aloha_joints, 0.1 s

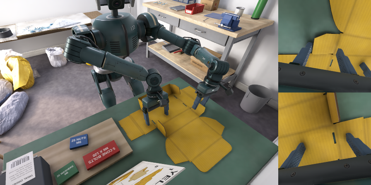R joints 111 16 -123 84 -79 59 -116, 551 -72 17, 24 0 -97, 0 -100 0, 100. L joints 77 22 -65 56 -99 92 -149, 608 147 23, 1 -26 -96, 1 -96 26, 60. Torso joints 280. Base. Camera 890 -380 580, -63 39 -67, 54 84 -1
[1.348, 0.393, -1.126, 0.982, -1.720, 1.599, -2.600, 0.55, 1.929, 0.275, -2.155, 1.472, -1.379, 1.037, -2.032, 0.91, 0.280, 0.000, 0.000, 0.000]

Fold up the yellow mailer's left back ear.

[1.320, 0.424, -1.057, 0.983, -1.637, 1.571, -2.640, 0.55, 1.912, 0.274, -2.160, 1.466, -1.380, 1.028, -2.045, 0.91, 0.280, 0.000, 0.000, 0.000]
